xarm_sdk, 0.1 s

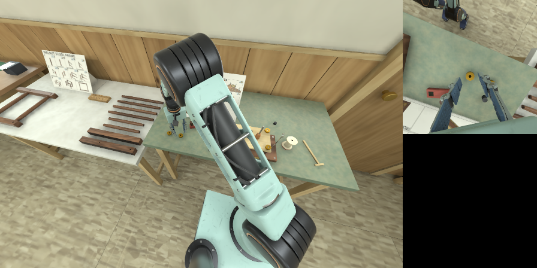R 398 402 57, 0 -2 -100, -64 77 -1, 49. Base. Camera -11 155 692, 55 16 -82, 27 -96 0
arm.set_servo_cartesian([398.5, 401.9, 56.6, -179.4, -0.7, -140.1])
arm.set_gripper_position(303)
base.move(0.0, 0.0, 0.0)

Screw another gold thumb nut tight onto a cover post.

arm.set_servo_cartesian([398.5, 401.9, 52.6, -179.8, -0.5, -140.1])
base.move(0.2, -0.2, 0.0)
